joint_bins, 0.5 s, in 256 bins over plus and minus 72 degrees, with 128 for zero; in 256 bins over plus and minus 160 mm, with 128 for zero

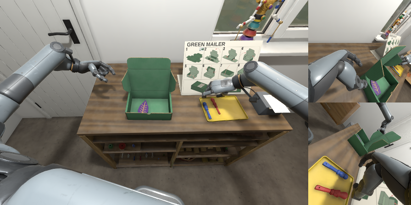R joints 57 52 -59 77 114 -56 -89, 649 -149 869, 31 14 -94, -22 97 7, 35, tips 17 11 113, 27 81 115, 6 44 75, -13 40 66. L joints 13 68 -7 84 119 -65 14, 561 373 956, -17 -84 -52, -97 6 22, 28, tips 17 -15 124, 26 -77 125, 6 -43 75, -13 -41 67. Torso joints 657. Base. Head 15 52. Camera 123 20 1405, 59 16 -79, 26 -97 0

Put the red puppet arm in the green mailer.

127 124 130 119 129 125 121 38 128 134 128 127 121 128 128 128 129 128 128 129 128 128 128 128 128 128 128 75 128 128 128 128 128 128 128 128 128 128 128 128 128 128 128 128 128 128
